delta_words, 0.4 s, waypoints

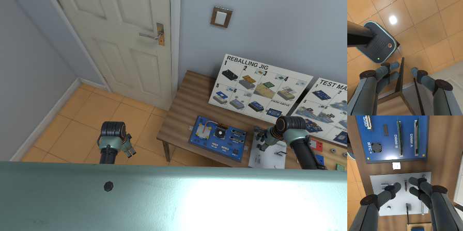R 433 791 233, 0 100 1, 37 -2 93, 16, tips 0 -17 145, 12 16 147, -12 16 146. L -225 790 199, -3 100 -3, -62 1 78, 24, tips 0 21 145, 12 -20 147, -12 -20 146. Base. Camera 872, 0 90 44, 100 0 0

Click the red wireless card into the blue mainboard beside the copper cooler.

R right 29 down 15 near 9 tipnear 1 open 1t500500500i500500500m500500500 L left 1 tipright 1 close 1t500500500i500500500m500500500 B500500500
